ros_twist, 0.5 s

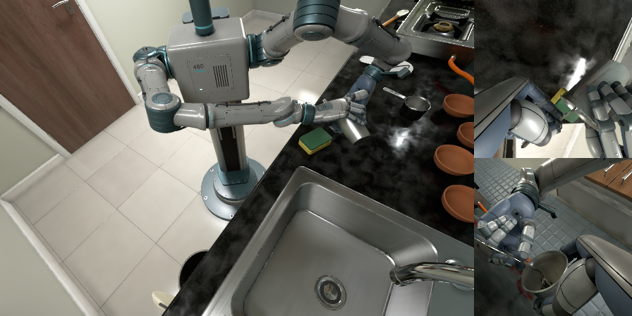R 364 418 1010, 22 71 -67, 0 68 73, 56, tips 15 9 123, 21 80 123, 4 79 123, -13 78 119, -28 76 108. L 299 406 1000, 32 -93 -16, -10 -20 97, 0, tips 14 -41 121, 23 -53 121, 6 -54 122, -8 -28 65, -17 -31 57. Camera 821 68 1534, -58 -2 -81, 9 99 -9

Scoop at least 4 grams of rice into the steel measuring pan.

right_twist: {linear: {x: 0.000, y: 0.000, z: 0.000}, angular: {x: 0.00, y: 0.00, z: 0.00}}
right_gripper: {position: 0.041}
right_thumb: {thumb_x: 0.000, thumb_y: 0.000, thumb_z: 0.000}
right_index: {index_x: 0.000, index_y: 0.000, index_z: 0.000}
right_middle: {middle_x: 0.000, middle_y: 0.000, middle_z: 0.000}
right_ring: {ring_x: 0.000, ring_y: 0.000, ring_z: 0.000}
right_little: {little_x: 0.000, little_y: 0.000, little_z: 0.000}
left_twist: {linear: {x: -0.029, y: -0.008, z: -0.009}, angular: {x: 0.06, y: -0.22, z: 0.00}}
left_gripper: {position: 0.000}
left_thumb: {thumb_x: 0.000, thumb_y: 0.000, thumb_z: 0.000}
left_index: {index_x: 0.000, index_y: 0.000, index_z: 0.000}
left_middle: {middle_x: 0.000, middle_y: 0.000, middle_z: 0.000}
left_ring: {ring_x: 0.000, ring_y: 0.000, ring_z: 0.000}
left_little: {little_x: 0.000, little_y: 0.000, little_z: 0.000}
